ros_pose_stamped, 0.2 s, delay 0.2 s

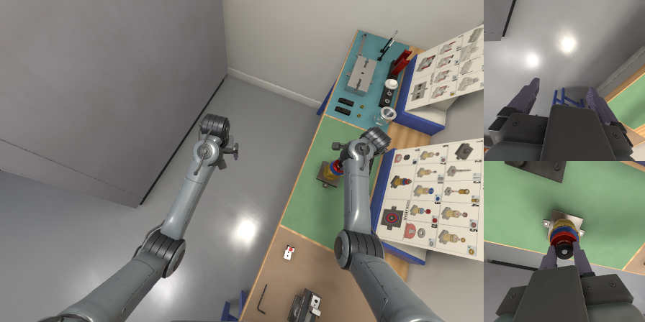R 516 -412 150, 0 0 -100, -100 -2 0, 34. L 513 83 217, 0 0 -100, 0 -100 0, 94. Base. Camera 216 1 929, 36 1 -93, 2 -100 0
right_pose: {position: {x: 0.5160, y: -0.4120, z: 0.1495}, orientation: {x: 0.716, y: -0.698, z: -0.002, w: 0.001}}
right_gripper: {position: 0.0339}
left_pose: {position: {x: 0.5130, y: 0.0829, z: 0.2170}, orientation: {x: -1.000, y: 0.000, z: 0.000, w: 0.000}}
left_gripper: {position: 0.0940}
base: {forward: 0.0000, left: 0.0000, turn_left: 0.000}

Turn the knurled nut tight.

right_pose: {position: {x: 0.5168, y: -0.4121, z: 0.1494}, orientation: {x: 0.348, y: -0.937, z: -0.002, w: 0.000}}
right_gripper: {position: 0.0000}
left_pose: {position: {x: 0.5130, y: 0.0830, z: 0.2170}, orientation: {x: -1.000, y: 0.000, z: 0.000, w: 0.000}}
base: {forward: 0.0001, left: 0.0001, turn_left: 0.000}
